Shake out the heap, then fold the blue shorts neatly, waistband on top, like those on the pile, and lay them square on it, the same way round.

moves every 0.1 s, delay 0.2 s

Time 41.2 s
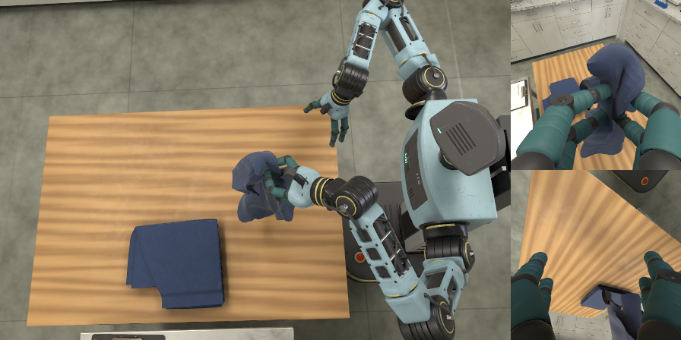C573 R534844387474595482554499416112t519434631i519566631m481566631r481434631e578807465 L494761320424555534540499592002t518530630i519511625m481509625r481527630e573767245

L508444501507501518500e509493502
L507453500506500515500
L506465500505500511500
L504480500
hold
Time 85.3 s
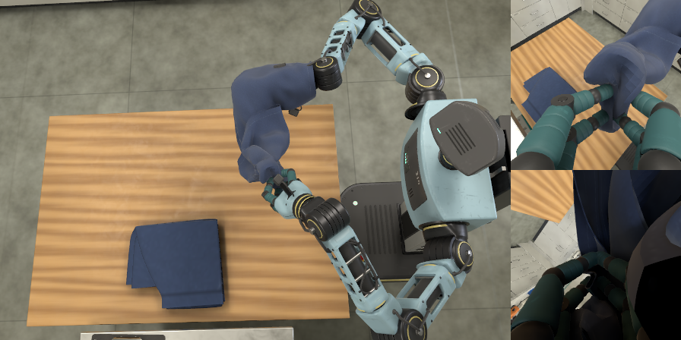C573 R479798391404526490487426434000t519497630i519505633m481507633r481492633e563816458 L494782321449571549569500572002t519530630i519512623m481510625r481527630e562782241

hold
hold
hold
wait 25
R503499500500500496500 L502505500
R505498500500500493500 L501511500499501499500
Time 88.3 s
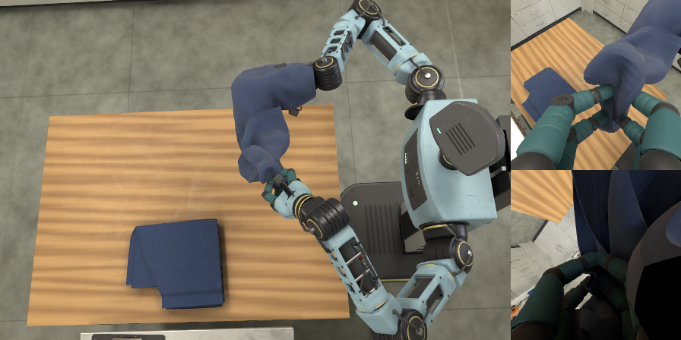C573 R479798391404526490487426434000t519497630i519505633m481507633r481492633e563816458 L494782321449571549569500572002t519530630i519512623m481510625r481527630e562782241

R508498499500500488500 L501519500
R510497498500499484500 L501525500498502498500
R511497498501499481500 L501530501498502498500
R512497497501498480500 L501531502498502498500
R513497497501499479500 L501532503498501498500e499507497
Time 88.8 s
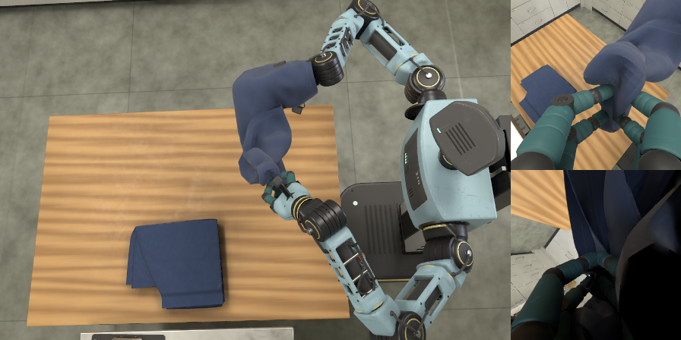C573 R481798391409539489477429434000t519497630i519505633m481507633r481492633e561814457 L494789321451572548570500571002t519530630i519512623m481510625r481527630e562784239

R513497497501499480500e487484486 L502532503498501497500
R514497497501499480500e488483486 L502532504498501497500
R514497497501499480500 L502532504498502497500
R514497496501499480500 L502533504497502498500
R514496496502499480500 L502534504497502498500
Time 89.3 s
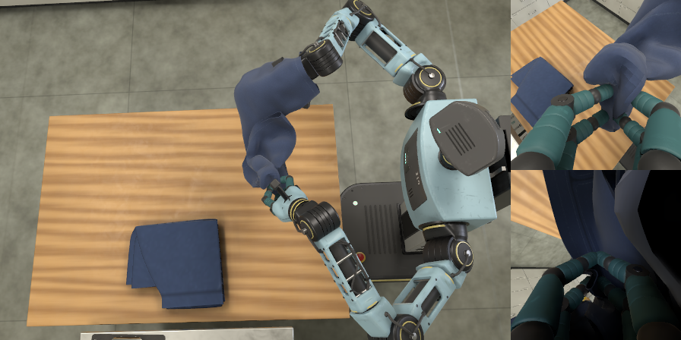C573 R486798389424564488459439433000t519497630i519505633m481507633r481492633e556808452 L494803323454575547571499570002t519530630i519512623m481510625r481527630e561787238

R514494494502499480500e489481481 L503534505497502498500
R514492492503499480500e491475480 L504534506498502497500
R515489491503499480500e493471479 L504534506498503497500
R515487490503499480500e495469478 L505535507497503497500
R516485488502499480500e496469476 L505536508
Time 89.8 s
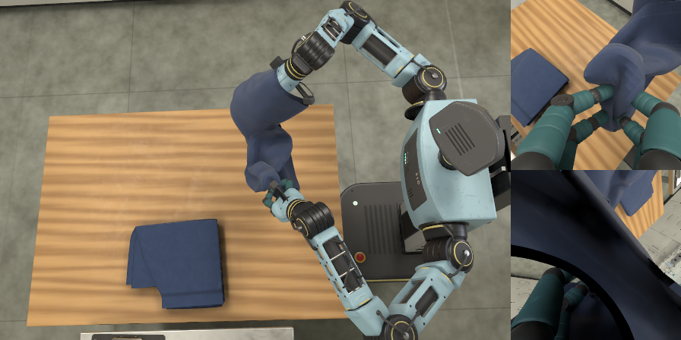C573 R492796387447584488444455431000t519497630i519505633m481507633r481492634e551800445 L495818325458578545573500569002t519530630i519512623m481510625r481527630e559791237

R515484488502500481500e497470475 L506535508497502498500
R513486489502500485500e498475477 L505529507498502498500
R510489492502500489500e499482482 L505521505
Re500490490 L504512503499501499500
hold
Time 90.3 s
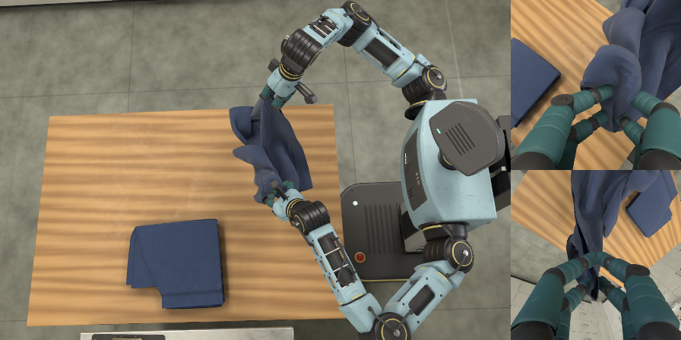C573 R498791382472596490434474430000t519497630i519505633m481507633r481492634e549787435 L496833328462582543575500566002t519530630i519512623m481510625r481527630e557795238

R502498500
hold
hold
hold
L501499500
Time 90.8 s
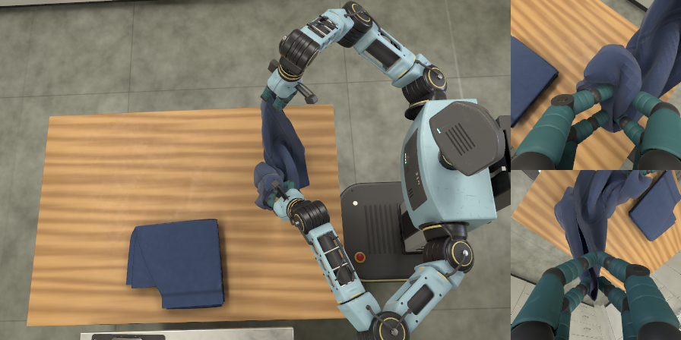C573 R499790381476597491433476429000t519497630i519505633m481507633r481492634e549785433 L497835328462582543575500566002t519530630i519512623m481510625r481527630e556795238

hold
L501498501
hold
hold
L501499500
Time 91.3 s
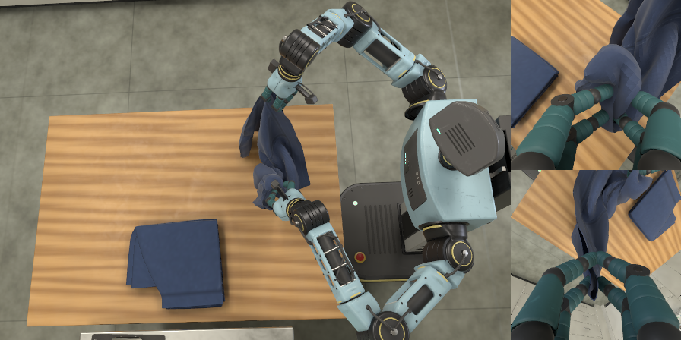C573 R498790381476597491433476429000t519497630i519505633m481507633r481492634e549785433 L497835328462582543575500566002t519530630i519512623m481510625r481527630e556795239

R502499500
hold
hold
hold
hold
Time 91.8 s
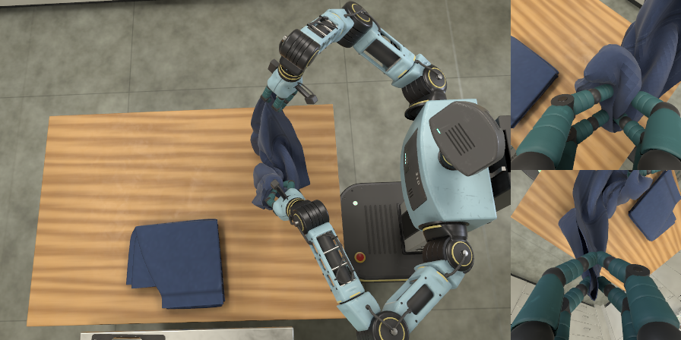C573 R499790381476597491433476429000t519497630i519505633m481507633r481492634e549785433 L497835329462582543575500566002t519530630i519512623m481510625r481527630e556795239

hold
hold
hold
hold
hold
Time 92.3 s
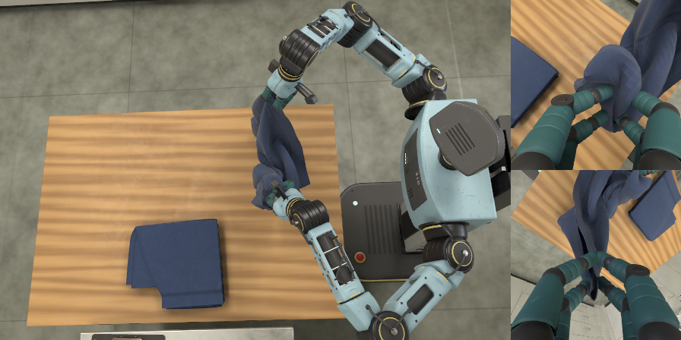C573 R499790381476597491433476429000t519497630i519505633m481507633r481492634e549785433 L497835329462582543575500566002t519530630i519512623m481510625r481527630e556795239

hold
hold
hold
hold
hold
